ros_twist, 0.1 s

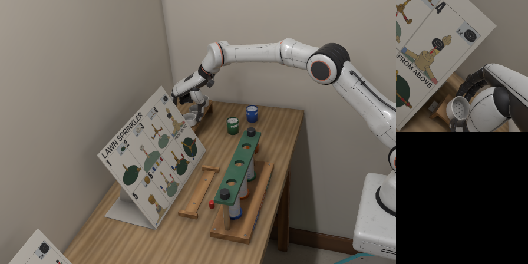R 852 -146 93, 0 0 -100, 98 20 0, 48, tips 22 31 177, 34 101 178, 9 101 178, -14 57 87, -30 57 78. Base. Camera 147 1163 1046, 38 -73 -57, -91 -40 -9

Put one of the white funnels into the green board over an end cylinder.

twist: {linear: {x: -0.005, y: -0.003, z: 0.108}, angular: {x: 0.00, y: 0.00, z: 0.00}}
gripper: {position: 0.034}
thumb: {thumb_x: 0.000, thumb_y: 0.000, thumb_z: 0.000}
index: {index_x: 0.000, index_y: 0.000, index_z: 0.000}
middle: {middle_x: 0.000, middle_y: 0.000, middle_z: 0.000}
ring: {ring_x: 0.001, ring_y: 0.005, ring_z: -0.015}
little: {little_x: -0.004, little_y: 0.005, little_z: -0.013}
cmd_vel: {linear: {x: 0.000, y: 0.000}, angular: {z: 0.00}}
